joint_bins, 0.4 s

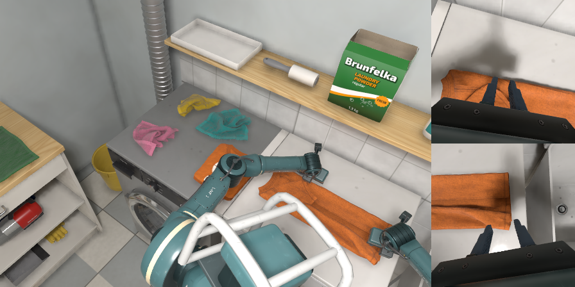R joints 93 48 -103 102 -109 67 48, 540 -222 963, 37 0 -93, 18 -98 7, 46. L joints 85 10 -103 50 -108 55 50, 695 89 924, 50 0 -87, 0 -100 0, 24. Torso joints 431. Base. Camera -173 -65 1998, 54 39 -75, 60 -80 1

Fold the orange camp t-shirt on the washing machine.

124 130 129 136 114 126 160 107 136 112 131 130 130 144 140 56 128 128 128 128
